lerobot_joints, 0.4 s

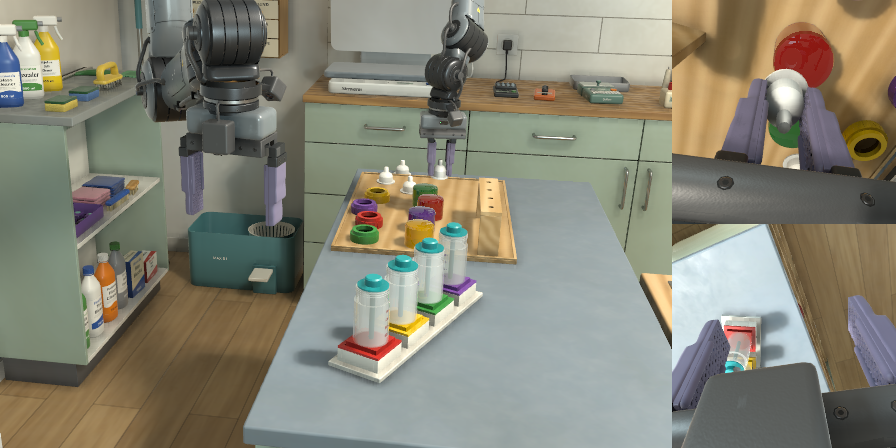R joints 1 1 30 114 0 -116 40, 369 -436 282, 0 0 -100, -94 -35 0, 94. L joints 37 77 -105 116 -28 -34 -124, 168 377 113, 0 0 -100, -80 -59 0, 27. Torso joints 719. Base. Camera 1039 -1088 605, -58 74 -35, 78 62 2
{"right_j1.pos": 1.3, "right_j2.pos": 1.1, "right_j3.pos": 29.6, "right_j4.pos": 113.7, "right_j5.pos": 0.4, "right_j6.pos": -115.6, "right_j7.pos": 39.8, "right_grip.pos": 100, "left_j1.pos": 37.0, "left_j2.pos": 77.0, "left_j3.pos": -104.6, "left_j4.pos": 115.8, "left_j5.pos": -27.6, "left_j6.pos": -33.7, "left_j7.pos": -123.8, "left_grip.pos": 29, "t1.pos": 719.0, "forward.pos": 0.0, "left.pos": 0.0, "turn_left.pos": 0.0}

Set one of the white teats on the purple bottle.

{"right_j1.pos": 1.3, "right_j2.pos": 1.0, "right_j3.pos": 29.7, "right_j4.pos": 113.7, "right_j5.pos": 0.4, "right_j6.pos": -115.5, "right_j7.pos": 39.7, "right_grip.pos": 100, "left_j1.pos": 42.8, "left_j2.pos": 63.9, "left_j3.pos": -99.3, "left_j4.pos": 116.5, "left_j5.pos": -46.3, "left_j6.pos": -38.8, "left_j7.pos": -105.2, "left_grip.pos": 26, "t1.pos": 719.5, "forward.pos": 0.0, "left.pos": 0.0, "turn_left.pos": 0.0}
